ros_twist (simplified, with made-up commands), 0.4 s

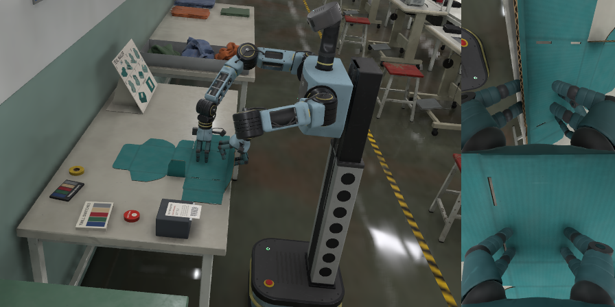R 492 -54 796, 0 0 -100, 0 100 0, 76, tips 19 -46 131, 19 47 131, -19 46 131, -19 -46 131. L 382 56 835, 43 0 -90, 90 0 43, 35, tips 19 25 109, 19 -26 111, -19 -26 111, -19 25 109. Base. Camera 362 1748 1807, 1 -88 -48, -99 -5 8

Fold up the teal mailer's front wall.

right_twist: {linear: {x: 0.000, y: 0.000, z: 0.000}, angular: {x: 0.00, y: 0.00, z: 0.00}}
right_gripper: {position: 0.072}
right_thumb: {thumb_x: 0.000, thumb_y: 0.000, thumb_z: 0.000}
right_index: {index_x: 0.000, index_y: -0.002, index_z: 0.000}
right_middle: {middle_x: 0.000, middle_y: 0.002, middle_z: 0.003}
right_ring: {ring_x: 0.000, ring_y: 0.000, ring_z: 0.000}
left_twist: {linear: {x: 0.125, y: 0.025, z: -0.016}, angular: {x: 0.00, y: 0.02, z: -0.01}}
left_gripper: {position: 0.033}
left_thumb: {thumb_x: 0.000, thumb_y: 0.000, thumb_z: 0.000}
left_index: {index_x: 0.000, index_y: 0.002, index_z: -0.002}
left_middle: {middle_x: 0.000, middle_y: 0.005, middle_z: -0.002}
left_ring: {ring_x: 0.000, ring_y: 0.000, ring_z: 0.000}
cmd_vel: {linear: {x: 0.000, y: 0.000}, angular: {z: 0.000}}
